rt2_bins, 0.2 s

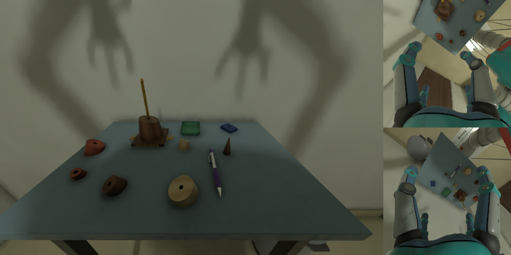R 408 -97 431, 0 0 -100, 0 100 0, 126, tips 0 -73 123, 72 0 123, 0 72 123, -72 0 123. L 386 294 437, 0 0 -100, 0 -100 0, 97, tips 0 41 129, 66 0 124, 0 -69 123, -69 0 123. Base. Camera 168 12 241, 87 11 -48, 13 -99 0

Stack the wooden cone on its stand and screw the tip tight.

0 128 128 128 128 128 128 0 128 128 128 128 128 128 128 128 128 128 128 128 128 128 128 128 128 128 93 128 126 127 126 128 127 128 129 127 129 128 127 128 128 128
